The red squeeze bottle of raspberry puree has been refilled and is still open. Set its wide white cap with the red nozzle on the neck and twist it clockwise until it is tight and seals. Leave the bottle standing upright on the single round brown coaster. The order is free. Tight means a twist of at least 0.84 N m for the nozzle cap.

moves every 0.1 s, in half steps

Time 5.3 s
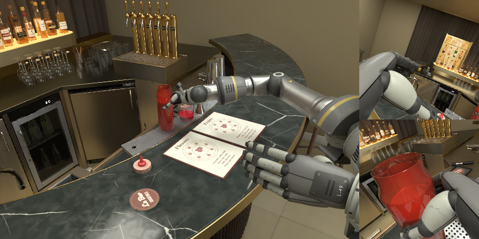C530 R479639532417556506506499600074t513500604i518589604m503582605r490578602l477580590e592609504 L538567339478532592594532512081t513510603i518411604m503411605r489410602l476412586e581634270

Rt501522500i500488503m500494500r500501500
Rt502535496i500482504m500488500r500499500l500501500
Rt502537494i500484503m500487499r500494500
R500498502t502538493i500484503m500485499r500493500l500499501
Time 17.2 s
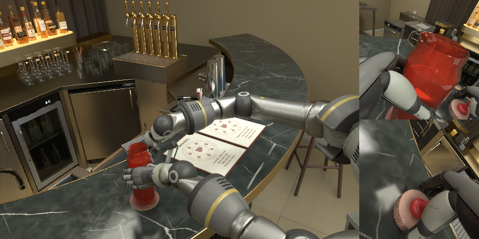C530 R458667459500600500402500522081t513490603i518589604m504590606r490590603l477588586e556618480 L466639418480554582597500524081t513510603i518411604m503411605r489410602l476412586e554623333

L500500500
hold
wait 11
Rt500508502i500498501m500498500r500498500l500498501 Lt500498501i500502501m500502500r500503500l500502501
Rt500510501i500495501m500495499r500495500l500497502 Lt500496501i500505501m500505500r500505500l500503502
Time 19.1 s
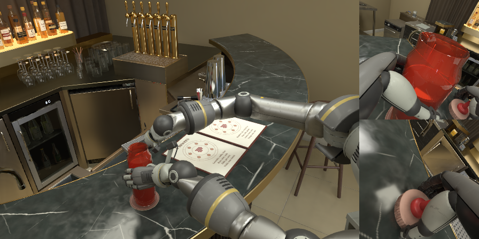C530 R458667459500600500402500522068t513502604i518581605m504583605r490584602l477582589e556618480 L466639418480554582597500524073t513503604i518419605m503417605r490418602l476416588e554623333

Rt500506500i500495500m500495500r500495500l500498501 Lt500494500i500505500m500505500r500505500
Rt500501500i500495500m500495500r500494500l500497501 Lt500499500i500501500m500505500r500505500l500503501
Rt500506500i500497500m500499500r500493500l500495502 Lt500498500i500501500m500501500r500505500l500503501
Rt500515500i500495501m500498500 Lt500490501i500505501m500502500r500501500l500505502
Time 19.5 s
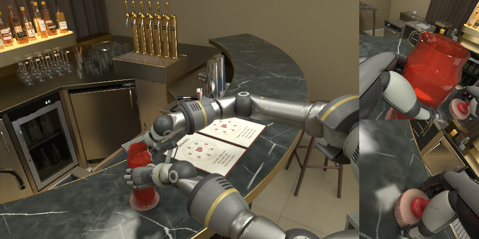C530 R458667459500600500402500522063t513503604i518578605m504579605r490577602l477577591e556618480 L466639418480554582597500524069t513502604i518420605m503421605r490422602l477420590e554623333

Rt501524498i500492501m500497500 Lt500481501i500510501m500503500r500502500
Ri500490501m500495500 Lt500476500i500512501m500505500
R500498500i499488501m500493500r500497500 Lt501478500m500506500r500503500
R500490500500498500500i499487501m500492500 Li500512501l500501500
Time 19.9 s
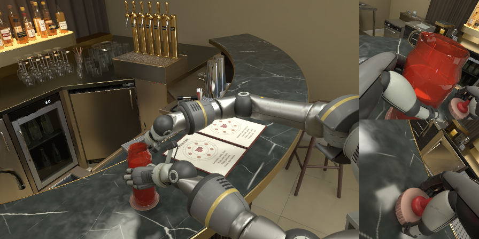C530 R458667459500600500402500522061t513507605i518579605m504581605r490576602l477575592e556618480 L466639418480554582597500524066t513499605i518421605m503421605r489422602l477424591e554623333

R500480500500496500500
R502466500500492500500 Lr500504500
R502452498500486500500
R501438494500480500500
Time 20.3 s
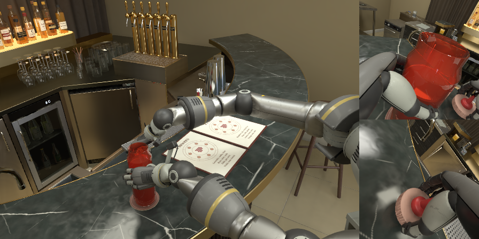C530 R458659458500600500401500515060t513506605i518579605m503580605r490575602l477575592e556616481 L466639418480554582597500524066t513499605i518421605m503421605r489422602l477425591e554623333

R502430489500476500500
R503426483500472500500
R504426479500468500500
R504428477500466500500
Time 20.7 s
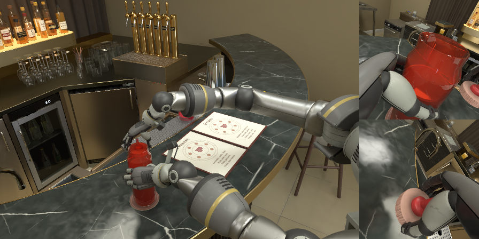C530 R459644455500600500400500494060t513506605i518579605m503580605r490575602l477575592e556612482 L466639418480554582597500524066t513499605i518421605m503421605r489422602l477425591e554623333

R503428475500466500500
R505430475500466500500
R506430477498466498500
R504430477498464498500t499520498r500497500e484470481
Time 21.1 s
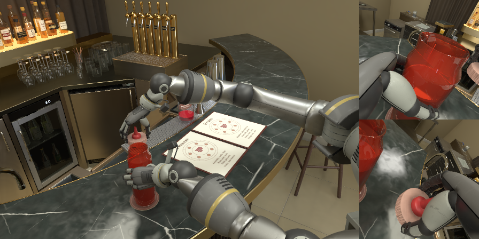C530 R460630450500600500404500472060t513506605i518579605m503580605r490575602l477575592e553607479 L466639418480554582597500524066t513499605i518421605m503421605r489422602l477425591e554623333

R503432473500464500500
R506436466500466500500
R509444462500466500500
R510456453500464500500
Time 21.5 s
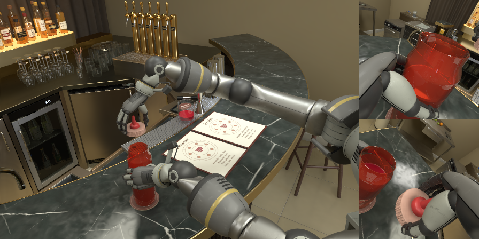C530 R461616444500600500415500447060t512506605i517579606m503580605r489575602l477575592e549601473 L466639418480554582597500524066t513499605i518421605m503421605r489422602l477425591e554623333

R510468443500466500500
R512478435500468500500
R514488432500470500500
R513498437500472500500
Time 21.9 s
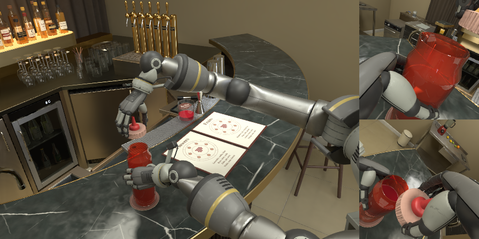C530 R464609429500600500433500425060t512506605i517579606m503580605r489575602l477575592e545599467 L466639418480554582597500524066t513499605i518421605m503421605r489422602l477425591e554623333

R510504443500478500500
R508508458500486500500e492496489 Lt500479499i499512500r501504501
R507508470500492500500
R505506483500496500500
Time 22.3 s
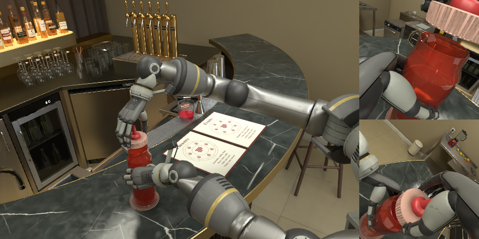C530 R466610419500600500443500418060t512506605i517578606m503580605r489575602l477575592e544599464 L466639418480554582597500524066t513500605i517421605m503421605r489422602l477425591e554623333

R502506489 Lr501503500
hold
R500500500500498500500
R500500500
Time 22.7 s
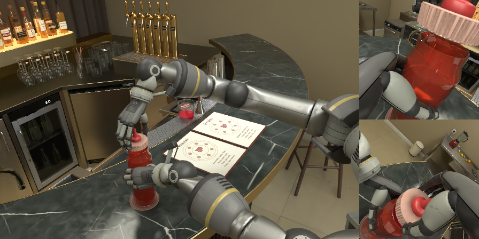C530 R466611418500600500444500417060t512506605i517578606m503580605r489575602l477575592e543599464 L466639418480554582597500524066t513499604i517421605m503421605r490422602l477425591e554623333

hold
R500502500t501521498m501493500
R500506502
R502510502
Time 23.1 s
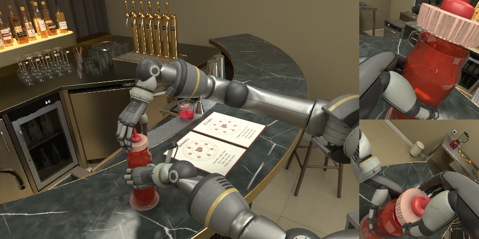C530 R466611418500600500444500417060t512506605i518578606m504580605r489575602l477575592e543600464 L466639418480554582597500524066t513499604i517421605m503421605r490422602l477425591e554623333

R502510502
R502510502
R500510502
R500510502
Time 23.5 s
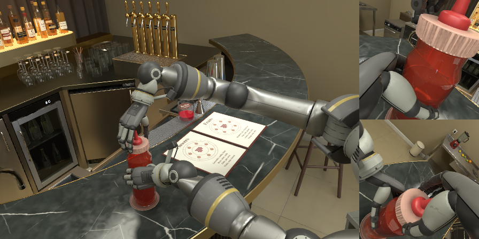C530 R467614418500600500444500417061t512506605i518578606m504580605r489575602l477575592e544601465 L466639418480554582597500524066t513499604i517421605m503421605r490422602l477425591e554623333

R500510500
R500510500
R500512500
R500512500
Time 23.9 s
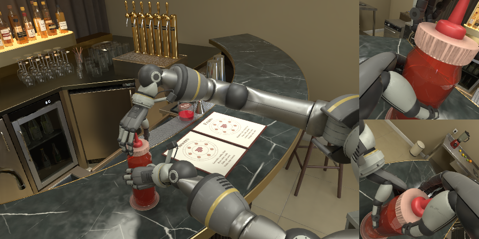C530 R467616419500600500444500417061t512506605i518578606m504580605r489575602l477575592e544602466 L466639418480554582597500524066t513499604i517421605m503421605r490422602l477425591e554623333

R500510500
R500508500
hold
Rt502521498m500494500r501497500
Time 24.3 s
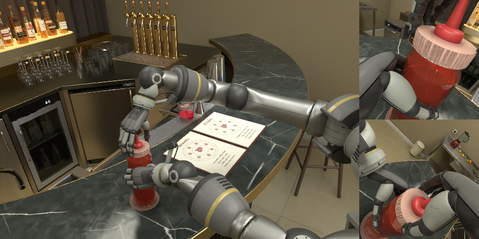C530 R467617418500600500444500417060t512506605i518578606m504580605r489575602l477575592e544603466 L466639418480554582597500524066t513499604i517421605m503421605r490422602l477425591e554623333

hold
hold
R500508500500512498500
R500506498500548498500
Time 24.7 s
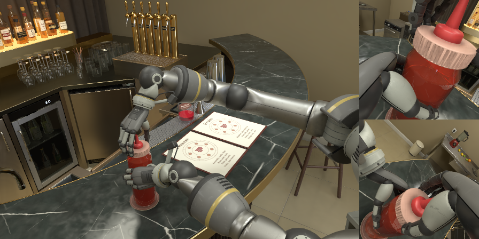C530 R467617418500600499442499419060t512506605i518578606m504580605r490575602l477575592e545603467 L466639418480554582597500524066t513499604i517421605m503421605r490422602l477425591e554623333

R498506498502582498500
R497506496500594500500
R497504496500596500500
R497504496500598500500
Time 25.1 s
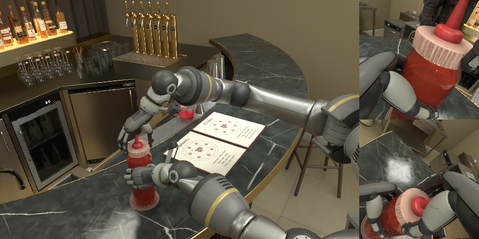C530 R467617418500600500404500471060t513506605i518578606m504580605r490575602l477575592e547602470 L466639418480554582597500524066t513499604i517421605m503421605r490422602l477425591e554623333

R495504497500598500500
R496502499500596500500
R496502499502596500500
R494502499502598500500
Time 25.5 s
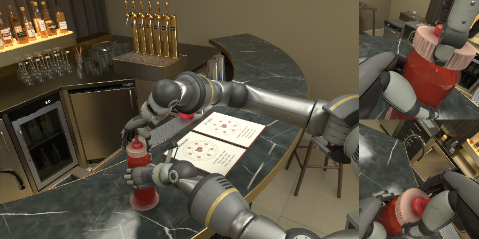C530 R466617417500600499409500541061t512506605i518578606m504580605r490575602l477575592e542599461 L466639418480554582597500524066t513499604i517421605m503421605r490422602l477425591e554623333

R494502501502598500500
R496502503500598500500
R496504503500586500500
R498502500502548500500
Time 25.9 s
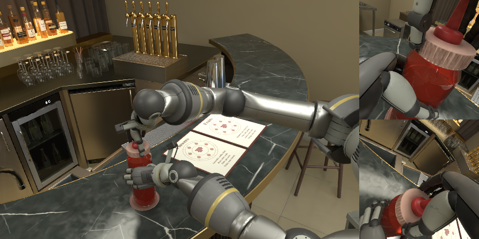C530 R465617417500600499450501587061t512506605i518578606m504580605r490575602l477575592e536597444 L466639418480554582597500524066t513499604i517421605m503421605r490422602l477425591e554623333

R500502500502516500500t503521497i499490500r500497500
R501502504
hold
Rt501514499i499493500m500496500r500498500l500501500e505488505 Lt501472498i500516501m500508500r499504500
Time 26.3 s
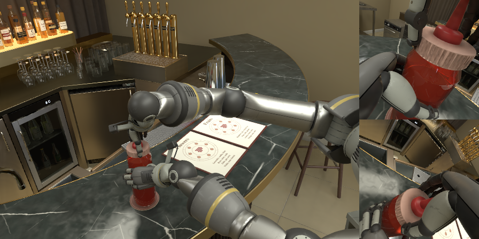C530 R465617417500600500463500593061t513506604i518578605m504580605r490575602l477575592e536595442 L466639418480554582597500524066t513499604i517421605m503421605r490422602l477425591e554623333

Rt500503500i500498500m500499500r500499500l500501500 Lt503457492i500524499m500513499r500506500
Rt499500500i500500501m500501500r500501500 Lt503455491i500526499r500507500
R498502500t499500500i500501500e505490503 Lt503455489i499527498m500514498l500501500
R500500498500488500500t499500500i500501500m500502500r500502500l500501500e506484513
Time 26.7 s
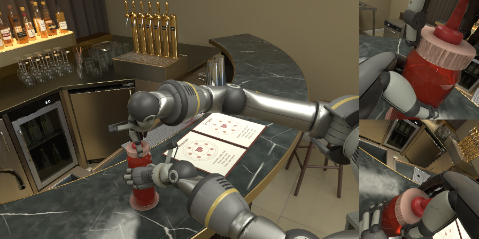C530 R465618418500600500463500593064t513503604i518579606m504581605r490575602l477576591e536593442 L466639418480554582597500524065t513498605i518421605m503421605r489422602l477425591e554623333

R502500500500452500500i500501500r500502500l500502499e517482550 Lr500507500
R502502502500420500500t500497500i500504500m500504500r500504500l500504498 Lt503455490
R505500503500406500500t500492500i500506500m500505500r500508500l500507497
R502500502500404500500t500491500i500504500
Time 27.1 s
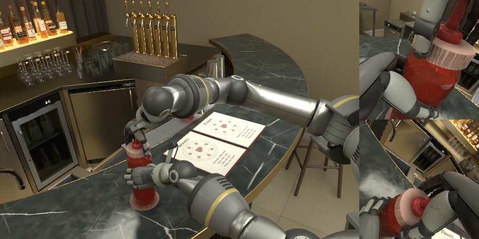C530 R466618418500600500422500563072t513500604i518584605m504584605r490580602l477580590e541592456 L466639418480554582597500524065t513498604i517421605m503421605r489422602l477426591e554623333

R502500500500404500500t500494500i500501500m500501500
R502500500498404500500t500499500i500498500m500499500
R502500502498404500500i500498500m500498500
R500500502500404500500m500498500
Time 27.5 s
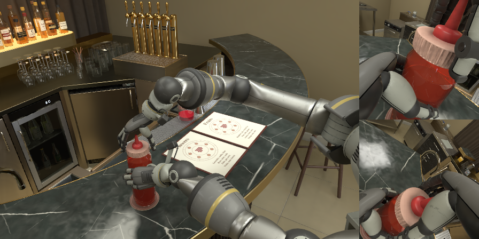C530 R466618418500600500400500495077t513495604i518584605m504585605r490584602l477583588e547597469 L466639418480554582597500524065t513498604i517421605m503421605r489422602l477426591e554623333

R498500502500406500500
R498500500500406500500
R500500502500404500500e487508482
R502502500500416500500
